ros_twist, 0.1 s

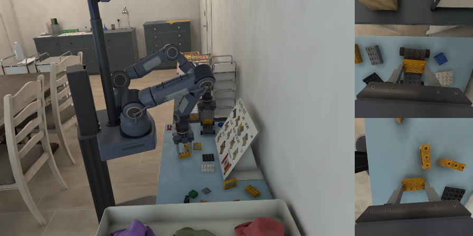R 315 -122 33, 0 0 -100, 99 -10 0, 57. L 579 146 70, 0 1 -100, 92 -40 -1, 57. Base. Camera -108 -1428 883, 26 87 -42, 94 -32 -7

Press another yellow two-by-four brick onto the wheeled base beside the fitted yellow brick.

right_twist: {linear: {x: 0.000, y: 0.000, z: 0.000}, angular: {x: 0.00, y: 0.00, z: 0.00}}
right_gripper: {position: 0.046}
left_twist: {linear: {x: -0.008, y: 0.009, z: -0.008}, angular: {x: 0.00, y: 0.00, z: 0.00}}
left_gripper: {position: 0.045}
cmd_vel: {linear: {x: 0.000, y: 0.000}, angular: {z: 0.00}}
